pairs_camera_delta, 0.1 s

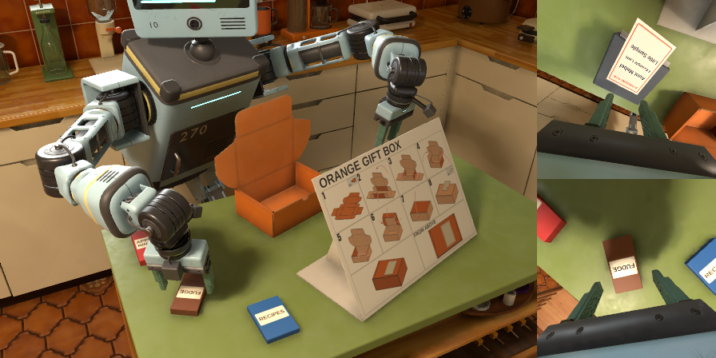R -166 214 1025, 7 72 69, 99 4 -14, 86. L 320 -106 1385, -12 76 64, -74 36 -57, 45. Base. Camera 762, -2 -86 -51

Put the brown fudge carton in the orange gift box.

R: position x=-3 y=+23 z=+17 rotation rx=+0.0 ry=+0.3 rz=+0.1 | L: position x=+0 y=+0 z=+0 | base forward=+0 left=+0 turn_left=+0.0
